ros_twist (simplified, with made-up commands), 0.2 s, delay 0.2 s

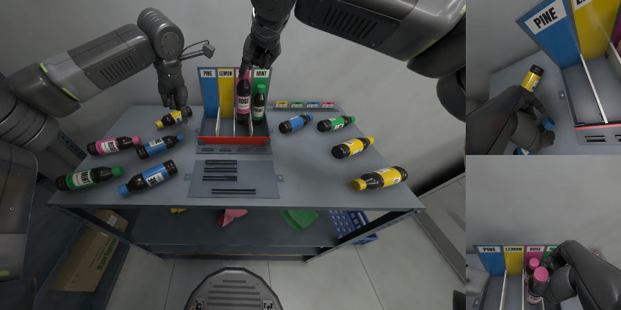R 609 -17 1122, 18 36 -92, 90 -44 0, 12, tips 16 29 124, 16 67 125, 6 45 62, -10 43 56, -22 42 50. L 569 173 997, -35 -8 -93, -86 -38 35, 22, tips 15 -21 124, 15 -72 125, 7 -44 74, -10 -40 66, -21 -39 59. Base. Head 2 40. Camera 145 4 1289, 67 2 -74, 3 -100 0

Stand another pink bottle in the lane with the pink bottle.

right_twist: {linear: {x: 0.000, y: 0.000, z: 0.000}, angular: {x: 0.00, y: 0.00, z: 0.00}}
right_gripper: {position: 0.000}
right_thumb: {thumb_x: 0.000, thumb_y: 0.000, thumb_z: 0.000}
right_index: {index_x: 0.000, index_y: 0.000, index_z: 0.000}
right_middle: {middle_x: 0.000, middle_y: 0.000, middle_z: 0.000}
right_ring: {ring_x: 0.000, ring_y: 0.000, ring_z: 0.000}
right_little: {little_x: 0.000, little_y: 0.000, little_z: 0.000}
left_twist: {linear: {x: -0.012, y: 0.027, z: -0.021}, angular: {x: -0.06, y: 0.01, z: 0.19}}
left_gripper: {position: 0.022}
left_thumb: {thumb_x: 0.000, thumb_y: 0.000, thumb_z: 0.000}
left_index: {index_x: 0.000, index_y: 0.000, index_z: 0.000}
left_middle: {middle_x: 0.000, middle_y: 0.000, middle_z: 0.000}
left_ring: {ring_x: 0.000, ring_y: 0.000, ring_z: 0.000}
left_little: {little_x: 0.000, little_y: 0.000, little_z: 0.000}
cmd_vel: {linear: {x: 0.000, y: 0.000}, angular: {z: 0.00}}
head: {pan: 0.00, tilt: 0.00}
